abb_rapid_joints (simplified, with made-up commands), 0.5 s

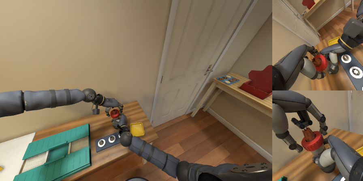R joints 11 7 -51 97 -41 -52 129, 535 57 970, 57 66 -49, 77 -64 4, 23, tips 15 26 123, 24 61 124, 10 66 124, -10 44 56, -22 42 51. L joints 98 31 -120 94 117 -30 -33, 525 44 1044, 0 0 -100, -22 98 0, 66, tips 15 -6 125, 24 -87 126, 7 -87 126, -10 -40 66, -21 -39 60. Torso joints 843. Base. Camera 133 -18 1563, 74 -16 -65, -21 -98 0
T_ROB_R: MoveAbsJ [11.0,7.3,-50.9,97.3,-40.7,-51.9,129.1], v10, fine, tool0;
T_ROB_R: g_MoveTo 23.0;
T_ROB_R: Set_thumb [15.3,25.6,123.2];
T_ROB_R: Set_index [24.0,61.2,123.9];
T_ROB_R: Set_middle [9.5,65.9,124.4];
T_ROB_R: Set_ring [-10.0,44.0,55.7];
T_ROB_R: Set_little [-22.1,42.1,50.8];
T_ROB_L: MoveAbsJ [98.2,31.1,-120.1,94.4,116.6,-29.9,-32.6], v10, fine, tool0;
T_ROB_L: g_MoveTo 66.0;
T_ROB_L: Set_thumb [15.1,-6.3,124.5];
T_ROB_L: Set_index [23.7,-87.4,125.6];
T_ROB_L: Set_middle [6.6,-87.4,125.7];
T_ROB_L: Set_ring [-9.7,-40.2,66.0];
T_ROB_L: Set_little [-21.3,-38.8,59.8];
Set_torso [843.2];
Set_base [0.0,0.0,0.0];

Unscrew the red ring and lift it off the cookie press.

T_ROB_R: MoveAbsJ [11.0,7.4,-50.9,97.7,-40.4,-52.2,128.8], v10, fine, tool0;
T_ROB_R: g_MoveTo 8.0;
T_ROB_R: Set_thumb [14.5,61.5,108.2];
T_ROB_R: Set_index [22.1,50.4,120.5];
T_ROB_R: Set_middle [5.1,45.4,112.7];
T_ROB_R: Set_ring [-9.9,42.9,55.2];
T_ROB_R: Set_little [-21.7,42.2,50.9];
T_ROB_L: MoveAbsJ [86.1,20.7,-102.7,68.1,130.0,-73.5,-92.2], v300, fine, tool0;
T_ROB_L: Set_thumb [15.0,-6.6,124.6];
T_ROB_L: Set_index [23.9,-87.7,125.6];
T_ROB_L: Set_middle [6.6,-87.2,125.7];
T_ROB_L: Set_ring [-9.7,-40.1,65.5];
T_ROB_L: Set_little [-20.6,-38.9,59.2];
Set_torso [841.6];
Set_base [-0.2,0.0,0.0];
